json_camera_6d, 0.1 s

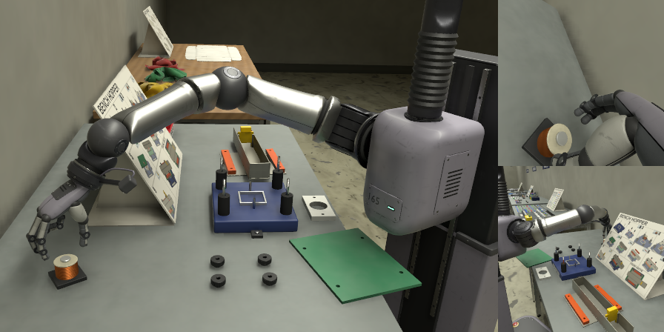R -320 138 833, -4 92 38, -81 19 -55, 52, tips 13 7 105, 20 72 106, 5 72 105, -8 34 55. Base. Camera 522, 4 -92 -38
{"arm": {"position": [-0.320, 0.138, 0.833], "rotation": [0.584, 0.329, -0.742, -0.811, 0.192, -0.553], "gripper": 0.052, "thumb": [0.013, 0.007, 0.105], "index": [0.020, 0.072, 0.106], "middle": [0.005, 0.072, 0.105], "ring": [-0.008, 0.034, 0.055]}, "base": [0.000, 0.000, 0.000]}

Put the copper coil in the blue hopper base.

{"arm": {"position": [-0.322, 0.162, 0.844], "rotation": [0.584, 0.328, -0.743, -0.811, 0.193, -0.552], "gripper": 0.053, "thumb": [0.013, 0.007, 0.105], "index": [0.020, 0.072, 0.106], "middle": [0.005, 0.072, 0.105], "ring": [-0.008, 0.034, 0.055]}, "base": [0.000, 0.000, 0.000]}
